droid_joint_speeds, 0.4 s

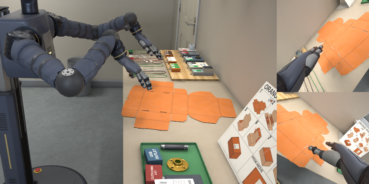R joints 74 45 -66 120 58 -95 67, 499 -156 1004, -13 0 -99, 99 -1 -13, 64, tips 79 56 103, 25 132 109, 4 138 115, -15 128 112, -32 109 100. L joints 61 50 -46 105 63 -88 25, 559 248 1005, -13 3 -99, -95 28 13, 30, tips 55 -104 74, 27 -144 97, 4 -154 102, -18 -145 97, -40 -121 87. Torso joints 684. Base. Camera 524 -1392 1505, 1 92 -40, 100 0 3

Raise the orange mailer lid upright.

[0.00, -0.01, 0.00, -0.01, 0.01, -0.01, -0.01, 0.67, -0.030, 0.037, -0.021, 0.001, 0.006, -0.005, 0.002, 0.009, -0.010, -0.002, 0.014, -0.015, -0.009, 0.014, -0.015, 0.00, 0.00, 0.00, 0.00, 0.00, 0.00, 0.00, 0.69, 0.000, 0.000, 0.000, 0.000, 0.000, 0.000, 0.000, 0.000, 0.000, 0.000, 0.000, 0.000, 0.000, 0.000, 0.000, 0.000, 0.000, 0.000, 0.000]
